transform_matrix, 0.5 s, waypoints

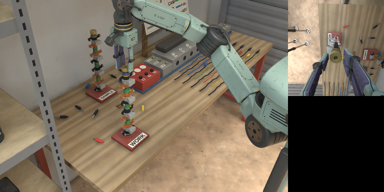R 726 196 1096, -1 0 -100, 98 21 -1, 39. Base. Camera -54 735 1674, 62 -50 -61, -63 -78 0
matrix: -0.211 0.978 -0.005 0.726 0.978 0.211 -0.003 0.196 -0.001 -0.006 -1.000 1.096; gripper: 0.039
base: 0.000 0.000 0.000

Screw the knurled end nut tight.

matrix: -0.976 0.220 0.000 0.726 0.220 0.976 -0.005 0.196 -0.001 -0.005 -1.000 1.097
